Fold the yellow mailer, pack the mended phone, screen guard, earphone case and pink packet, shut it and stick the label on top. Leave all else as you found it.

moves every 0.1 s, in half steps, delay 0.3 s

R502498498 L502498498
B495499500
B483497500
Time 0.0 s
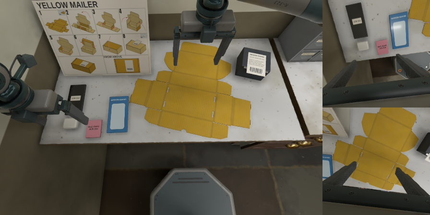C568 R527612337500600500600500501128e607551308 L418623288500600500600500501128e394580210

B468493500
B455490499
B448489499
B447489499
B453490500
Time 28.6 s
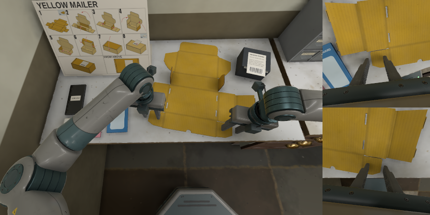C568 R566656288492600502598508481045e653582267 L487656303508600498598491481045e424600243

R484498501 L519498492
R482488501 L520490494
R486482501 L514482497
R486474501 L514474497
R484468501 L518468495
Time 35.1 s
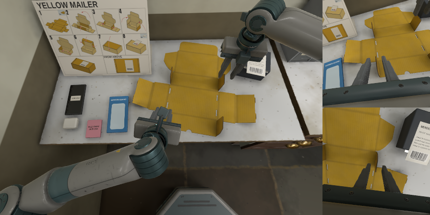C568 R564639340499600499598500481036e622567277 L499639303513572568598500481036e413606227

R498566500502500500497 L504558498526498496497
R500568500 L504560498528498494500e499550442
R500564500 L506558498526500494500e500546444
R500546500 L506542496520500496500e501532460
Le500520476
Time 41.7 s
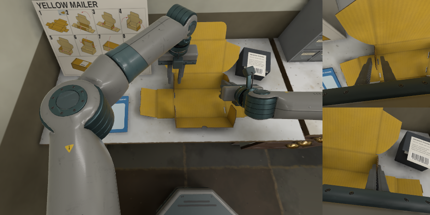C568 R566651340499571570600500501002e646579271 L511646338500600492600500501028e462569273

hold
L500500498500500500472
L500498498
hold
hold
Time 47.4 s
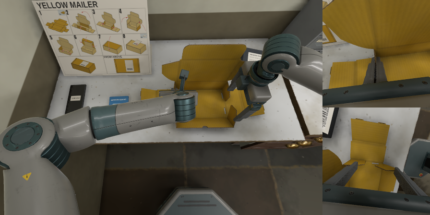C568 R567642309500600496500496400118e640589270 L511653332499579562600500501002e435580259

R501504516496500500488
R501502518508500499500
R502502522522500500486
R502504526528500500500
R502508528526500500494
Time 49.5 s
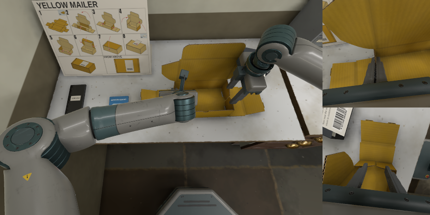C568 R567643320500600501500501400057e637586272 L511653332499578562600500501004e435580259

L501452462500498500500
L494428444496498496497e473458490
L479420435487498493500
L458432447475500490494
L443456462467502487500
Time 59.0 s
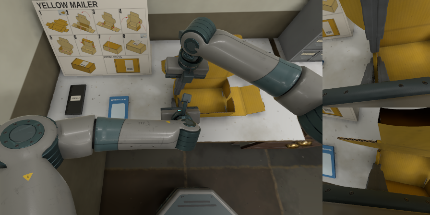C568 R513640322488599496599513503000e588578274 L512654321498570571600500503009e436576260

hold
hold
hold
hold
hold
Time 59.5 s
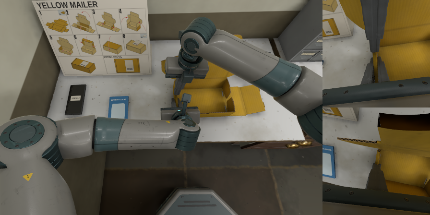C568 R513640322488599496599512504000e588578274 L512654320498570571600500503009e436576260

hold
hold
hold
hold
hold
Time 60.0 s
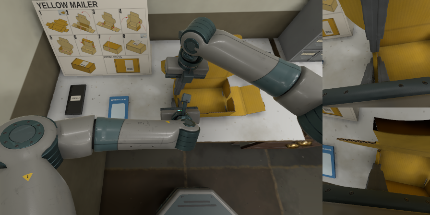C568 R512641322488599496599513504000e587578274 L512654320498570571600500503009e435576260

hold
hold
hold
L504502500500500502510
L504500500500500500504
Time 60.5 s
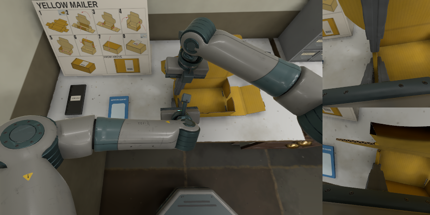C568 R513641322488599496599512504000e587578274 L512654320498570571600500503009e435576260

hold
hold
hold
hold
hold
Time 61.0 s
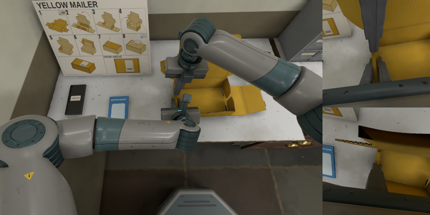C568 R512641322487599496599513504000e587578274 L512654320498570571600500503014e436577260

hold
hold
hold
hold
hold
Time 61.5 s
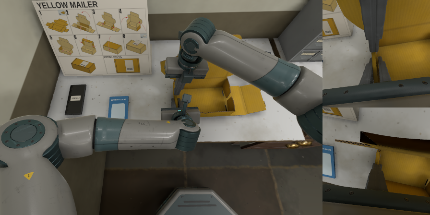C568 R512641323488599495599513504000e588578274 L512654320498570571600499503014e436577260

hold
hold
hold
hold
R504522498
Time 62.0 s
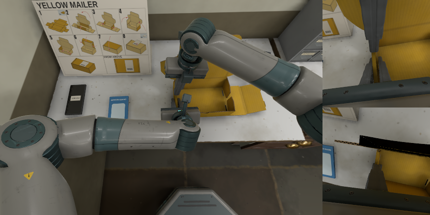C568 R512641323488599495599513504000e588578274 L512654320498570571600499503014e436577260

R504504498
R502490498
R508476495500502500500
R535460489504502506500e565492513
R573446482509502511500e626498518 L500496496500500502500
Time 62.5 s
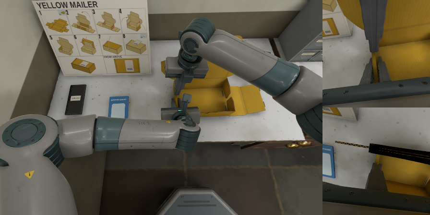C568 R513641323488599495599512504000e588578274 L512655321498570571600499503013e436577260

R609452481509502515500e662508515
R631470484505502516500e669518505 L504500498500500502487
R642486489501500514500
R644496493499500512500
R646500497499500512500
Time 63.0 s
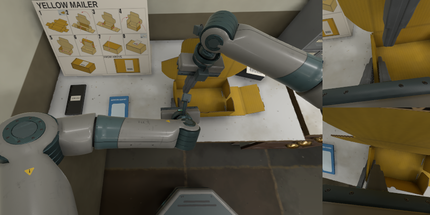C568 R523634321483599499598517503000e603577276 L512654321498570571600500503014e436576260

R648504496499500512500
R648504498499500512500
R646504499499500512500
R646506499499500512500e623512452 L500504498
R644506499499500512500 L500506498
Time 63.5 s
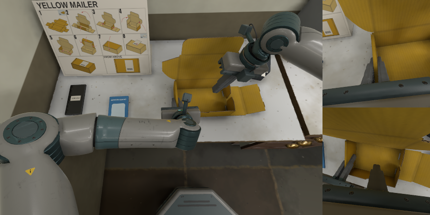C568 R551633320474597500597526503000e634582273 L512654321498570571600500503009e436576260

R644516501499500512500
R641524505499500512500
R637536509499500512500
R635546512499500512500
R621564511499500512500
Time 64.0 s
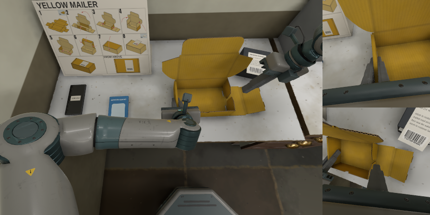C568 R580635321466594500594534503000e660585263 L512654321498570571600500503009e436576260

R605580510499500510500
R573570504
R540544503
hold
hold
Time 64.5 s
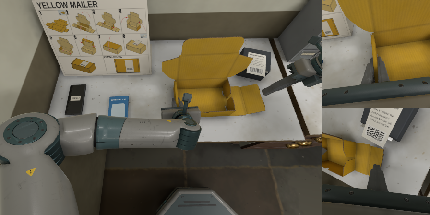C568 R602645323459591499591541503000e675591252 L512654321498570571600500503009e436576260

hold
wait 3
R496500498
hold
hold
R498498500
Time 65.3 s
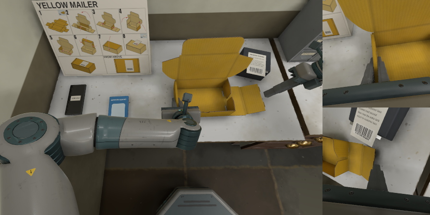C568 R607650323458591498591542502000e676593250 L512654321498571571600500503009e436576260

hold
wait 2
R500522500
R500540502
R494542500
R484524499502500502500e490508505
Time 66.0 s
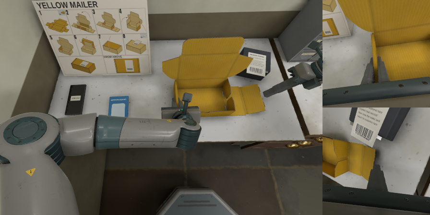C568 R607651324458591498591542502000e676593250 L512654321498571571600500503009e436576260

R472500498500500506500
R460480497501500512500
R444462498501500518500
R430450497500500522500
R423440496500500524500 L500506498
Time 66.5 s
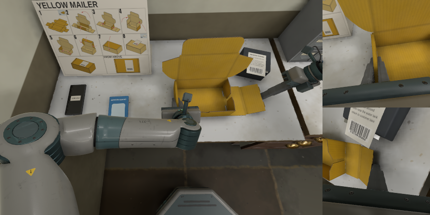C568 R605656324457590498590543503000e675596250 L512654321498571571600500503009e436576260

R421438496500500524510
R425444496500500526509
R429456495500500526522
R427468496498500524500
R423476496500500522516
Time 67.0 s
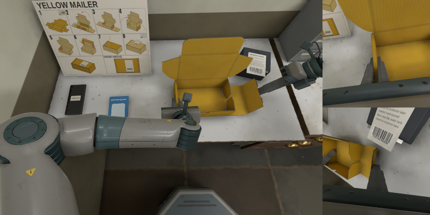C568 R595648324446584499584554503000e673596251 L512654321498571571600500503009e436576260

R417484496500500520500
R419488496499500516506
R423490496
R434490497e466504521
R446502496e471502516
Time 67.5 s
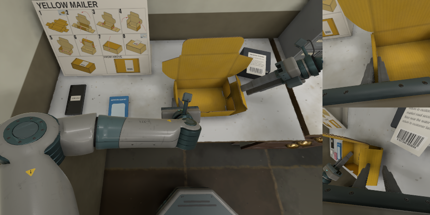C568 R579640323433574498574567502040e668600252 L512654321497571571600500503009e436576260

R462514497
R476526498501500488500
R488532499500500476496
R494534498501500464500
R500534498501500456493 L500506498502500500521
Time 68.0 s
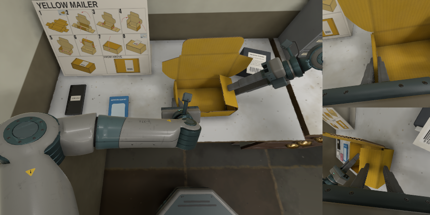C568 R566640323429571498571571502046e663602255 L512654321498571571600500503009e436576260

R502536498502500450500
R502538498502500448494
R504536500502500448500
R504534498502500448497 L500492496498500500500
R504534498502500448500 L499472488486500499500
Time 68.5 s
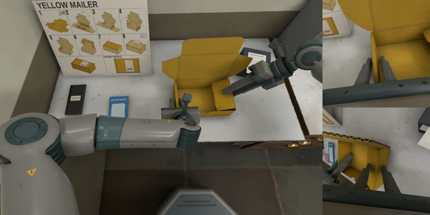C568 R565645323443582498582557502036e657597260 L512655320497571570600500503030e436577260

R504532498502500448500 L500448480472500498500e494430506
R506524500502500450497 L502428474460500499500
R508516499504502454491 L502418470454500500500
R512508499517502467500 L502416468452500500500
R512504499533502481490e514492499 L506416469452500498500
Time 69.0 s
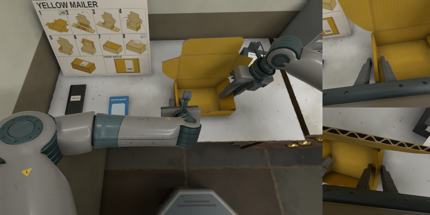C568 R565653323479598499598521503029e644590268 L512653319498574567600500503030e435573261

R512502499544500495500e547502486 L514428479452502498500
R508498497548500500500 L527442492450502498500
R506498496548500502500 L539462507450500498500
R502498496546500502496 L546476521452500498500
R500498496546498502500 L550484528452500498500
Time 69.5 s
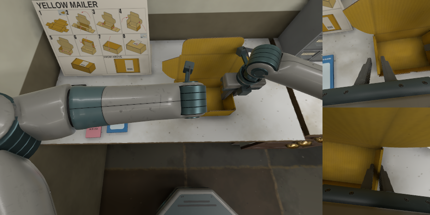C568 R567654323500599513600499502016e640586271 L512638314498591541600501503030e435555261

R500498496546498502500 L556488530454500498484
R500498496546500502500 L574492522466500499500e606506542
R500498496544500503500 L593496515482500499484e607502538
R500498496544500503500 L609500510494500498500
R500498496542500501500e511534483 L615500509498500498500
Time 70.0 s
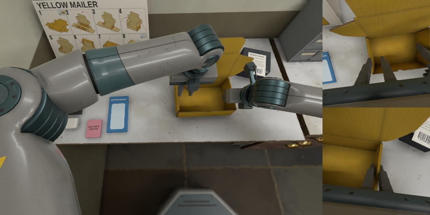C568 R568654323499590544600500503014e649590267 L520632318499600508600500503016e449552268

R500498496530500502500 L617502509497500492500
R498500496518500501493 L617502509497500488500
R498500496506500500493 L617502509497500484500
R498500498502500500495 L615504509495500482500e589526513
R498500498500500500495 L609520512495500484500
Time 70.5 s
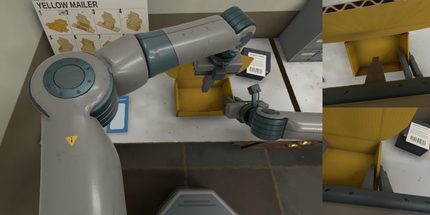C568 R568653323498573569600500502013e652597263 L541632321501600499600499503000e470553275

L597536514497500488500
L567546511
R498500498500498500508 L537544507
L512538501
L500534500
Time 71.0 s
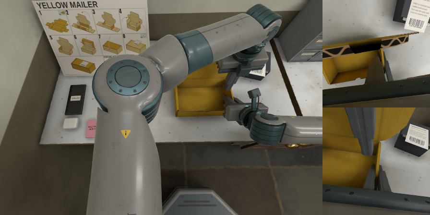C568 R568653323499570571600500502008e652597263 L563635324510599495599490503000e487558277

R498502498500500500500 L498538498
R498506498 L498546498
R498508498 L498548498
R498510498 L500546498
hold
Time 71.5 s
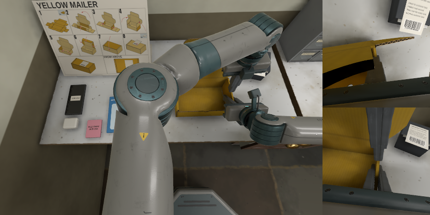C568 R568653323498570571600500503009e652597263 L567640325512599496599488503000e491562277

hold
hold
R498506500500500498510
R498504500500500498503
hold
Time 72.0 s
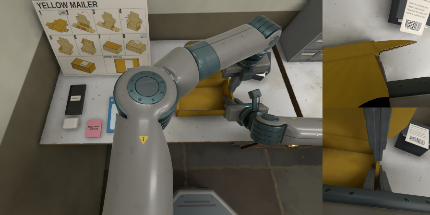C568 R568654323498570571600500503010e652597262 L567641325513599497599488503000e491563277

R498498502500500500500
hold
hold
R498498502500500500511 L496524498
L496506498
L496492496
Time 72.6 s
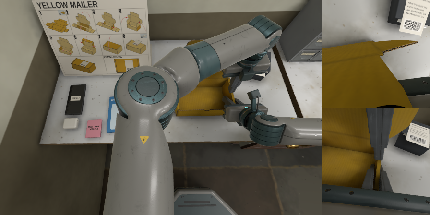C568 R568655323498571571600500503013e652598262 L568641325513599497599487503000e492564277

R500492496 L491478493498500502511e498478502
R500460476496500500500e500498502 L470458470503500512500e476456500
R500424452492500501500e509462513 L438440449508500521525e452434500
R501396434490498499500e511440517 L403444443510500523500e423438494
R503388432488494499504e514428519 L376462455507500517514e399456492
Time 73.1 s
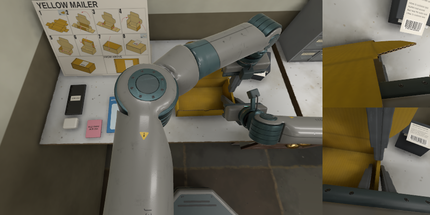C568 R568655323498571571600500503024e652598262 L567641325512599496599488503000e491563278

R508402445488484497500e533430507 L359484473e384478485
R515420465488470495500 L352496485500500504513e380492479
R519440482488458495500 L351500490e375498472
R522454494490454495504 L353502489498500500514e377500465
R522464500492452495500 L353502489
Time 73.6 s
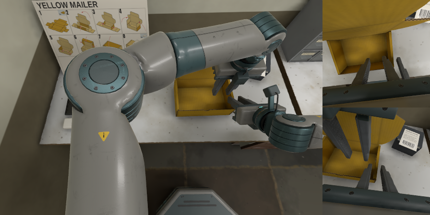C568 R568639314497574567600500505028e655588265 L553632318501600501600499503039e476552276

R520470504494450496500 L353502491498498502514
R521474506494450496500 L351502494
R521474508494450496503 L351502494498500502509
R523474508494450496500 L351502496500500500500e401502445
R521474508494450496500 L353504497500500500500
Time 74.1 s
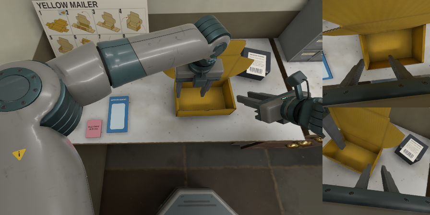C568 R572629311482579558595498532032e669577260 L524632316501600501600499503079e450551269

R521474508494450496500 L354504501
R523474508494450496504 L354506505
R523474510494450496500 L352506509
R523476508494450496500e513474491 L352508511e438508449
R521474508494450496500e506476496 L354508511e448506454
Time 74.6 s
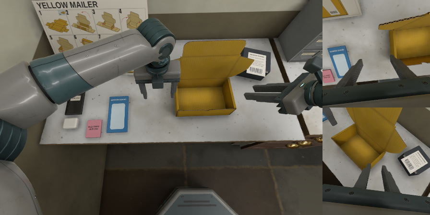C568 R576624313467583545578497562035e679570254 L495633316500600501600500503089e430552258

R521476508494450496504e502482500 L355508513
R521474508494452496500e491488509 L355506513
R521474508494450496500e485492513 L355506513
R521476510494450496500e479494518 L355506513
R521474512496450496504 L352506511
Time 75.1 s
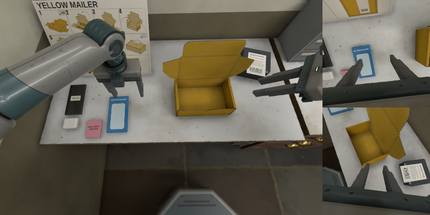C568 R580620315456585528553499585043e682565252 L466635318500600500600500503089e417554247

R521474516496450496500 L352506511
R520474527496452496500 L355508513
R516476551496458496500 L357514513500498502500
R508480580496468498500 L361526513e502522506
R496492603498480498500 L369546512e513532513
